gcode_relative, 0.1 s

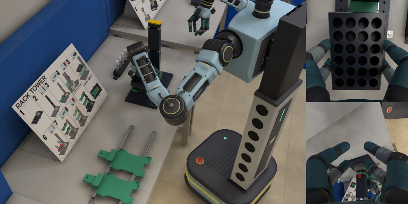R 422 -87 155, 3 37 -93, -100 8 0, 22, tips 19 -19 131, 19 19 131, -19 20 131, -19 -20 131. L 384 320 115, 19 -35 -91, -89 -46 -1, 79, tips 18 47 131, 19 -48 132, -19 -48 131, -19 47 132. Base. Camera -487 1135 1117, 50 -51 -70, -70 -71 0

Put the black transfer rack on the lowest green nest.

T1 G91 G1 X0.0 Y0.0 Z0.0 A0.0 B0.0 C0.0 S22.2
T2 G91 G1 X-0.6 Y-1.2 Z-1.1 A0.0 B0.0 C0.0 S63.9
